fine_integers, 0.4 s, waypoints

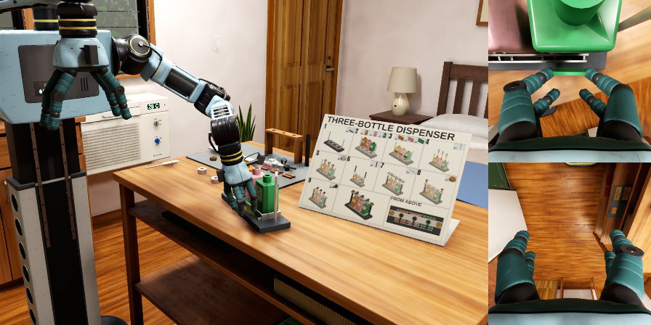R 555 -126 383, 0 0 -100, 0 100 0, 112, tips 19 -66 131, 19 66 131, -19 66 131, -19 -66 131. L 480 315 59, 10 19 -98, 95 -32 4, 41, tips 19 28 131, 19 -29 131, -19 -23 130, -19 24 130. Base. Camera 1317 -443 548, -70 64 -31, 67 74 1
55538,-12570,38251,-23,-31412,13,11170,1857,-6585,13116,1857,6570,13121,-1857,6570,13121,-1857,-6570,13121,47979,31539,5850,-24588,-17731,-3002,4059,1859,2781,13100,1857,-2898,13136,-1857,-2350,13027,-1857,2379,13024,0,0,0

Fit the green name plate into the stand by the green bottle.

55542,-12556,38250,-24,-31404,19,11170,1857,-6583,13117,1857,6567,13123,-1857,6567,13123,-1857,-6567,13123,48464,32709,6037,-24909,-18238,-2567,2403,1859,1929,12899,1757,-1620,12836,-1857,-1582,12888,-1857,1634,12885,17,-4,-1
